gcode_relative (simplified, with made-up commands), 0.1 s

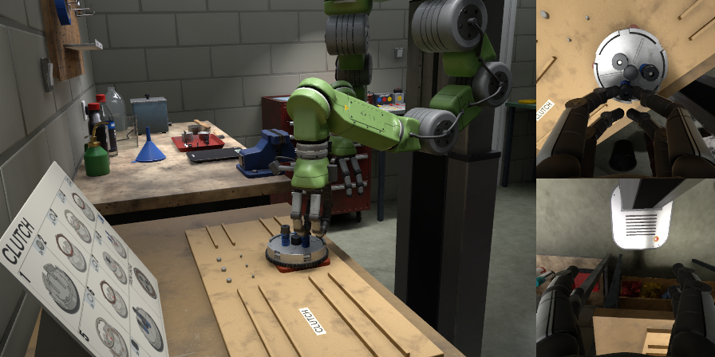R 149 -121 56, 0 0 -100, 0 100 0, 126, tips 18 -74 147, 18 74 147, -18 74 147, -18 -74 147. L 417 217 88, 0 0 -100, -74 -68 0, 15, tips 19 16 147, 18 -15 147, -18 -9 146, -18 9 146. Base. Camera 819 993 430, -36 -90 -26, -92 38 -4

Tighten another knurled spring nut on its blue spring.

T2 G91 G1 X0.8 Y0.9 Z-0.2 A0.0 B0.0 C-2.4 S0.0
T2 M100 (thumb) 0.0 -5.4 -3.6
T2 M100 (index) 0.0 7.7 -5.6
T2 M100 (middle) 0.0 6.6 -5.0
T2 M100 (ring) 0.0 -6.6 -5.0
